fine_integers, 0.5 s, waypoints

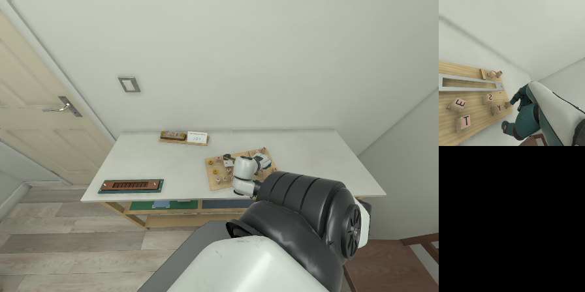R 178 -477 108, -18 -23 -96, 15 -97 21, 25, tips 15 19 124, 15 74 125, 6 44 74, -10 40 66, -21 39 60. Base. Head -46 48. Camera 46 -61 720, 46 -47 -75, -72 -70 0
17802,-47687,10811,28984,1953,-2934,2454,1477,1927,12434,1516,7406,12509,639,4355,7397,-996,4014,6629,-2147,3940,5966,0,0,0,-7987,8444

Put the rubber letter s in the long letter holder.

21667,-49506,9811,27034,9866,-6146,2386,1492,1964,12435,1512,7409,12507,601,4366,7322,-998,4014,6634,-2088,3910,5891,-8,4,0,-7966,8444
